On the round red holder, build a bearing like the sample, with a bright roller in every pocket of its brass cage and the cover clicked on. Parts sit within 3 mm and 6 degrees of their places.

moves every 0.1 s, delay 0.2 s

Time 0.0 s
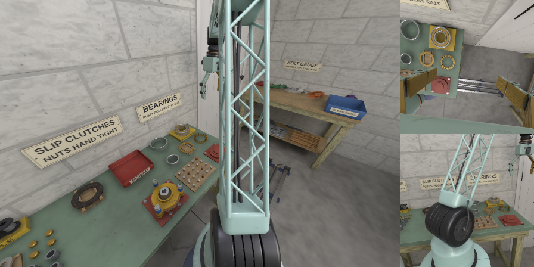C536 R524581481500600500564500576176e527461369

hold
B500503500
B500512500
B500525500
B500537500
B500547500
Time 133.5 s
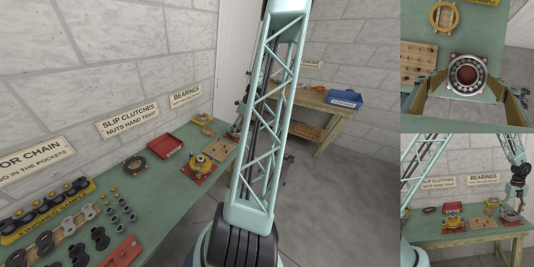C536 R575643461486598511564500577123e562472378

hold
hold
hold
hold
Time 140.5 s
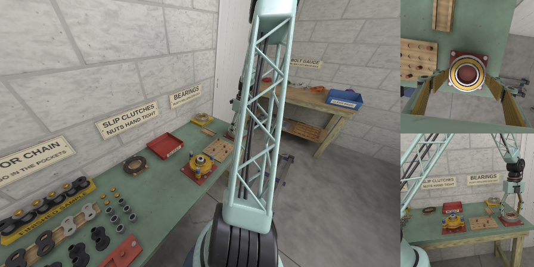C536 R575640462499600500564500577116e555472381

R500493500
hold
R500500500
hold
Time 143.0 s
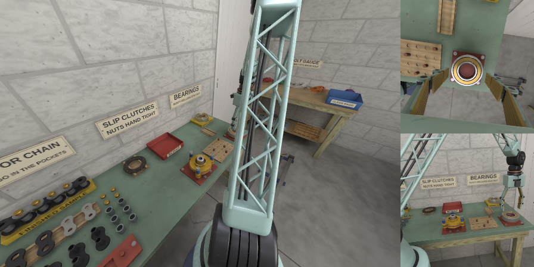C536 R575626462500600501564499577132e553466373

R500481501499500500530
R500492500
hold
hold
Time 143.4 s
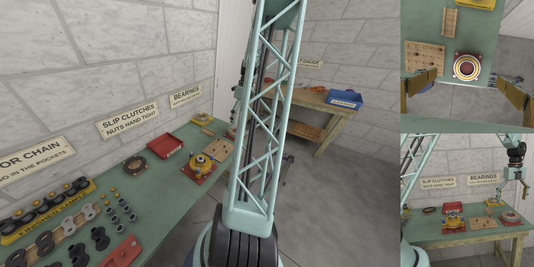C536 R575617462500600500564500577176e552463369

hold
hold
hold
hold
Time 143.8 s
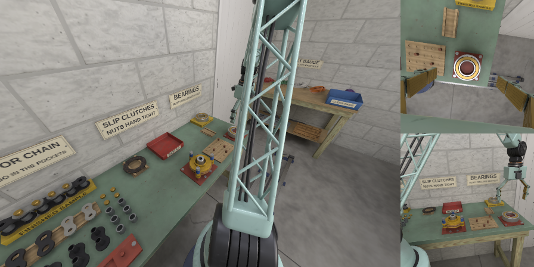C536 R575617462500600500564500577176e552463369

hold
hold
hold
hold
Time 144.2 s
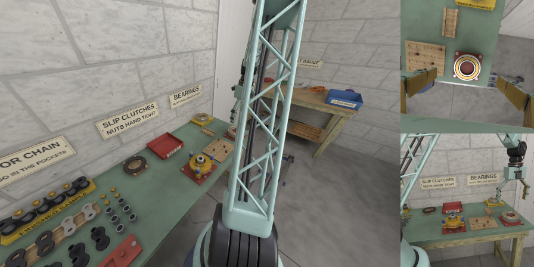C536 R575617462500600500564500577176e552463369

hold
hold
hold
hold
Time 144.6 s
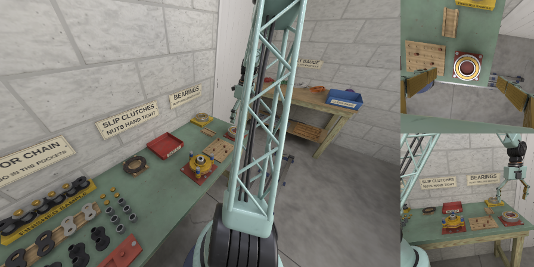C536 R575617462500600500564500577176e552463369

done
